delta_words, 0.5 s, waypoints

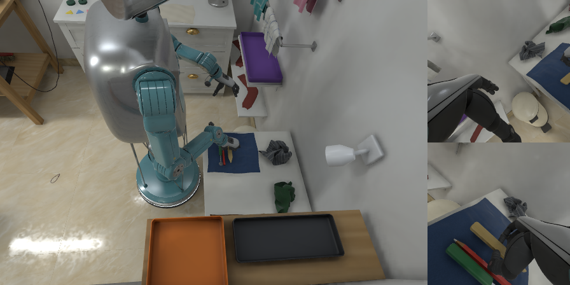R 165 1053 579, 0 100 0, 100 0 6, 9, tips 17 30 106, 18 63 108, 7 45 64. L 129 886 824, 0 100 0, -100 0 -7, 96, tips 15 12 123, 21 -106 124, 4 -106 125. Base. Camera 1079, 7 86 51, 100 -8 0

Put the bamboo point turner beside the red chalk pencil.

R left 40 near 1 cw 1 close 3t500501499i501496499m500500500 Lm500500500 B500500500
